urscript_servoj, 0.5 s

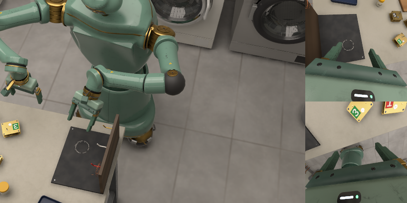R joints 123 44 -89 104 144 -121 102, 534 -200 126, 0 0 -100, 0 -100 0, 110. L joints 131 28 -104 120 89 -84 110, 573 51 124, 63 -15 -76, -23 -97 0, 82. Torso joints 153. Camera 1334 516 1659, -53 -12 -84, -32 95 6
servoj([2.1399, 0.7593, -1.5585, 1.8107, 2.5113, -2.1089, 1.7888]) # right
rq_move(0) # right
servoj([2.2864, 0.4926, -1.8082, 2.0939, 1.5512, -1.4672, 1.9259]) # left
rq_move(65) # left
set_torso([0.153])

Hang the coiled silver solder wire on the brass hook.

servoj([2.1715, 0.4881, -1.8645, 2.1488, 1.2959, -1.4607, 2.0270]) # left
